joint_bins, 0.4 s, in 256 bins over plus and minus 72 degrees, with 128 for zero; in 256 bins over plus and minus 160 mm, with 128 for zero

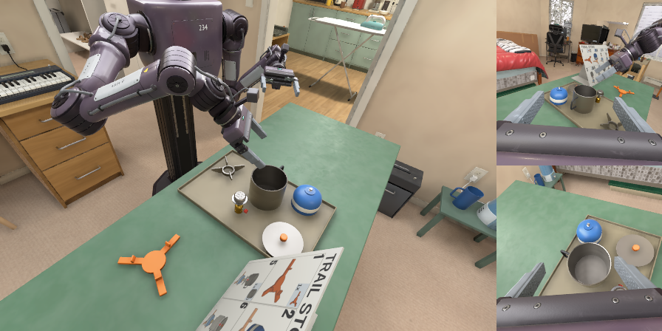R joints 60 43 -43 103 -73 -16 -89, 584 -88 197, 46 52 -72, 68 -73 -9, 110. L joints -6 2 36 144 -84 -11 -125, 432 155 247, 75 -65 -14, -65 -76 6, 110. Torso joints 671. Base. Camera 896 -468 575, -50 54 -67, 67 73 9

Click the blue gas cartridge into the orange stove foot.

168 94 82 74 128 133 138 255 128 128 128 128 128 128 128 255 128 128 128 128
